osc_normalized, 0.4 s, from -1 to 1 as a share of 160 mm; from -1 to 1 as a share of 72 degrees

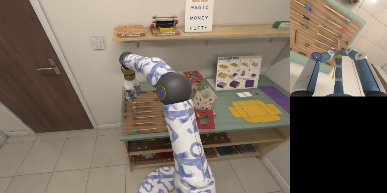R 577 207 1039, 3 -4 -100, -3 100 -4, 9, tips 0 -11 146, 12 7 146, -12 7 146. Base. Head -2 43. Camera 23 149 1563, 73 -2 -68, -3 -100 0

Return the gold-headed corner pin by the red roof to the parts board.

[0.108, 0.368, -0.028, 0.030, 0.019, -0.048, 1.00, 0.000, 0.000, 0.000, 0.000, 0.000, 0.000, 0.000, 0.000, 0.000, 0.000, 0.000, 0.000, 0.000, 0.000]
